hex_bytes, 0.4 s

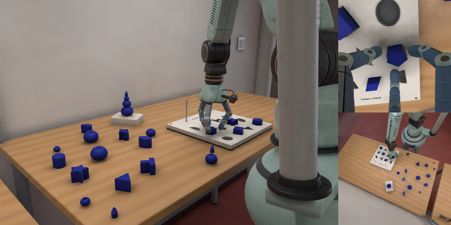R 148 320 908, 0 100 0, -100 0 -9, 48, tips 0 -32 146, 29 17 146, -27 16 146. Base. Camera 365, 0 29 96, 100 0 0

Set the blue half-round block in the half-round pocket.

783A895A5800800800A92800800800800800800800800800800800800
